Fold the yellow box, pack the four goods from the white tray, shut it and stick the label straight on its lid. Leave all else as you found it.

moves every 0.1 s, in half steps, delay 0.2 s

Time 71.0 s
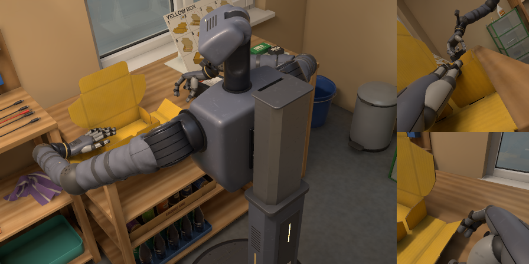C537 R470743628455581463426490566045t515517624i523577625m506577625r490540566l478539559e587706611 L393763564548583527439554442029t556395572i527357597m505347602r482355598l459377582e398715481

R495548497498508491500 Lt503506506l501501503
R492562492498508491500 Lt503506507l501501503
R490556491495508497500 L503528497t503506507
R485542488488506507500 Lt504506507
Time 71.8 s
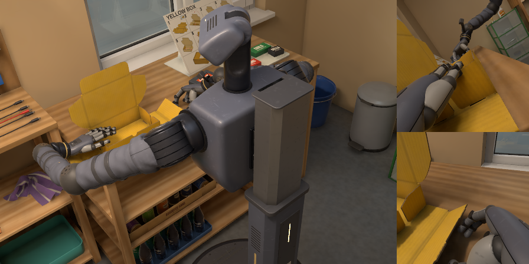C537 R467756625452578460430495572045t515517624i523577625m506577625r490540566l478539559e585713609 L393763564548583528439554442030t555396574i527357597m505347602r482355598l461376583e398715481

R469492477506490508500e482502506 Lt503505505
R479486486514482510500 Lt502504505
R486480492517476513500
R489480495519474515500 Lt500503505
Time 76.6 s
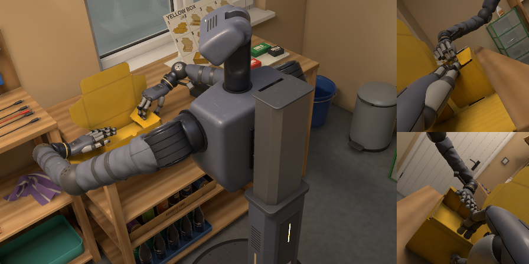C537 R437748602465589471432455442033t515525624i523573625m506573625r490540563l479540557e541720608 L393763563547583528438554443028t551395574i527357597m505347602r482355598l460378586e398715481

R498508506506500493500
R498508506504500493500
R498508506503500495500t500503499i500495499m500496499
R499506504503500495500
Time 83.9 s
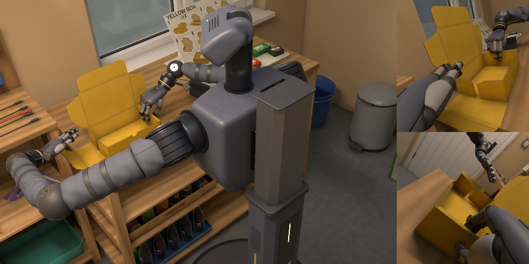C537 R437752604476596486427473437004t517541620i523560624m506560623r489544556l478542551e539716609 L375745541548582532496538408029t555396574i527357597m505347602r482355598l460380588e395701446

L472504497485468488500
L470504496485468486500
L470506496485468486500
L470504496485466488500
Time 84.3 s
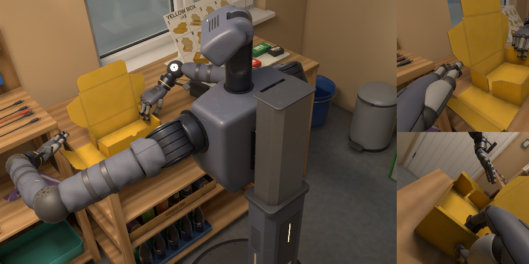C537 R437752604476596486427473437004t517541620i523560624m506560623r489544556l478542551e539716609 L371744539548581534522527406029t555396574i527357597m505347602r482355598l460379588e396696440

L472504497485466488500
L474506497488472489500
L483508502493486494500
hold
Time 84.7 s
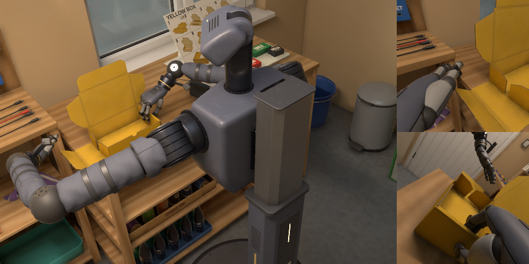C537 R437752604476596486427473437004t517541620i523560624m506560623r489544556l478542551e539716609 L366744537546580538547513413029t555396574i527357597m505347602r482355598l460379588e397692436

L492508506499500498500
hold
hold
hold
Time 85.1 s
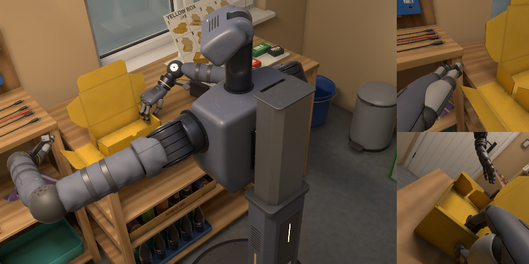C537 R437752604476596486427473437004t517541620i523560624m506560623r489544556l478542551e539716609 L365743537546580538553510416029t555396574i527357597m505347602r482355598l460379588e397691435

L492510506l500501501
L490512508l500498497
L489514510
L489514510
hold
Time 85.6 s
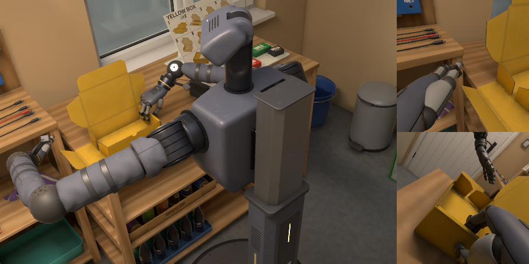C537 R437752604476596486427473437004t517541620i523560624m506560623r489544556l478542551e539716609 L364744537546580538553510416029t555396574i527357597m505347602r482355598l461380589e397691436

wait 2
Lt505503502i500502503m500501501
Lt520522513i499510511m500508507r501511510l500501500
Lt520550532i498519518m501519516r503550523l502523514
Lt495576543i498527520m502535519r506591502l511563510
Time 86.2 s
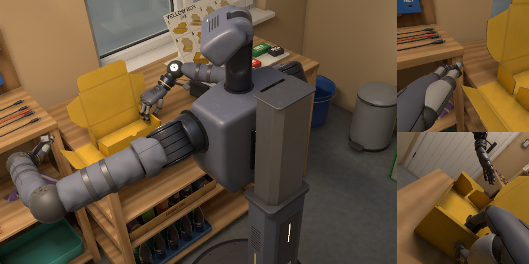C537 R437752604476596486427473437004t517541620i523560624m506560623r489544556l478542551e539716609 L364744537546580538553510416030t556397575i527357597m505347602r482355598l461379588e397691436

Lt451588536i498526516m502534515r507586462l517575478
Lt446564518i499518509m501522507r505547448l513551459
Lt460536501m500511502r502511467l509515467
Lt484515497l504501487
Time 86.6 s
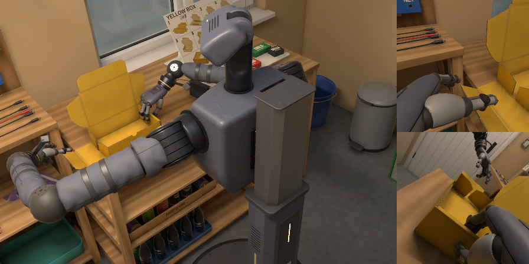C537 R437752604476596486427473437004t517541620i523560624m506560623r489544556l478542551e539716609 L364744537546580538553510416066t568460615i525381618m506376622r487434613l469429604e397691436

Lt492507498r500500496l502500495
Lm500501500l501499496
Lt498500500i500502501m500502500
R497562497 L487528509500498492500t499491501i500513501m500510500
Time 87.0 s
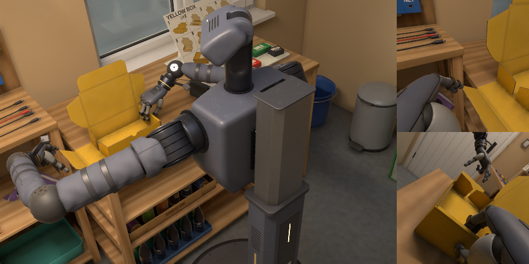C537 R437752604476596486427473437004t517541620i523560624m506560623r489544556l478542551e539716609 L364744537546580538553510416096t517512623i524394624m506393625r490460567l479462562e397691436

R499558498492500490500 L480556513505496483500t500488501i500515501m500512500
R499552498492500492500 L485568519508494479500t500488501i500511500m500511500
R499548498491500494500 L498560524507494483500t500488500i500511500m500512500e497532528
R499542498491500496500 L515542531503496488500t500488500i500512500m500512500
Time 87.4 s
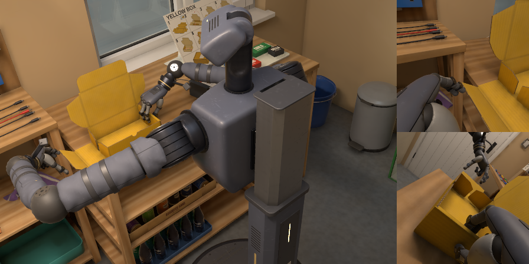C537 R437752604476596485427472437004t517541620i523560624m506560623r489544557l478542551e539716609 L363749538550577540555508417085t515504624i524407626m506402625r490460566l479461560e396695439

R499536498491500496500 L529522539t500488500i500511500m500512500
L537512539500502500500t500491500i500505500m500505500
R499534498 L536502536503506503500t500497500i500502500m500505500
R499534498495502495500 L524494527508512508500t500497500i500501500m500504500
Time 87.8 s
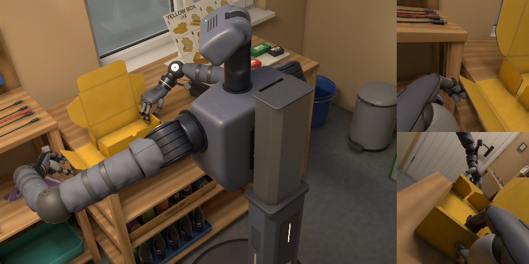C537 R437752604474595482428469437004t517541620i522560624m506560623r489544557l478542551e540717609 L366757544555571544558506419055t515489624i524421626m506417626r490460566l479461560e396700443

L510484515515520512500i500503499m500503499
L506478510519526515500t501489498i500506499m500506498r500499498l500500498
L506482510518528517500t500499500i501500500m500501500r500499500l500501500
L506484510520528518500i501497501m500499501r500500501l500500501
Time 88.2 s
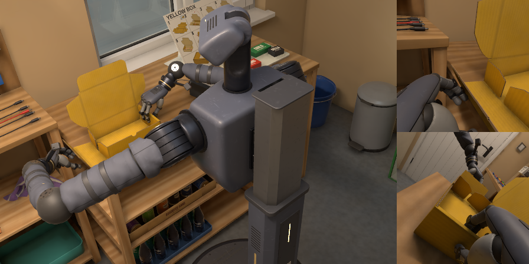C537 R437752604474595482428469438004t517541620i522560624m506560623r489544557l478542551e540718609 L372756549555571544552512415047t515485625i523423626m506422626r490460566l479461560e397702444

L506488510520528518500l500500501
L505490512518528517500i501496500
L507490514518528517500t500501500
L509490515518528517500i501498500
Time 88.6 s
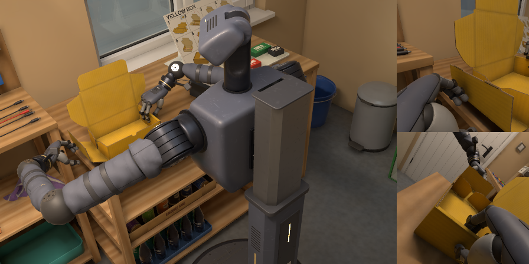C537 R437752604474595482428468438004t517541620i522560624m506560623r489544557l478542551e540718609 L373750550554572544529533410044t515482624i523424626m506423625r490460566l479461560e397706447

L509490515516528517500
L510492515516528517500
L510492517516528519500
L512492518516528519500
